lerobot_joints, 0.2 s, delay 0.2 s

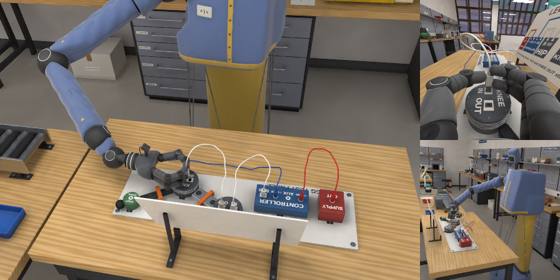R joints 60 45 -85 99 -10 37 148, 727 54 95, -7 100 -5, 100 7 -1, 7, tips 0 -18 158, 15 8 160, -15 15 159. Torso joints 719. Base. Camera 1507 421 1028, -69 -25 -68, -30 95 -5
{"j1.pos": 59.9, "j2.pos": 44.8, "j3.pos": -84.8, "j4.pos": 99.2, "j5.pos": -10.3, "j6.pos": 37.4, "j7.pos": 148.0, "grip.pos": 4, "thumb_x.pos": 0.0, "thumb_y.pos": -17.9, "thumb_z.pos": 158.4, "index_x.pos": 15.2, "index_y.pos": 8.0, "index_z.pos": 159.7, "middle_x.pos": -15.2, "middle_y.pos": 14.7, "middle_z.pos": 159.4, "t1.pos": 718.8, "forward.pos": 0.0, "left.pos": 0.0, "turn_left.pos": 0.0}

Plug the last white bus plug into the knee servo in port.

{"j1.pos": 59.2, "j2.pos": 44.2, "j3.pos": -84.9, "j4.pos": 98.5, "j5.pos": -10.0, "j6.pos": 37.6, "j7.pos": 147.3, "grip.pos": 0, "thumb_x.pos": 0.0, "thumb_y.pos": -1.6, "thumb_z.pos": 147.5, "index_x.pos": 15.2, "index_y.pos": -5.8, "index_z.pos": 152.0, "middle_x.pos": -15.2, "middle_y.pos": 1.0, "middle_z.pos": 152.3, "t1.pos": 718.8, "forward.pos": 0.0, "left.pos": -0.1, "turn_left.pos": 0.0}
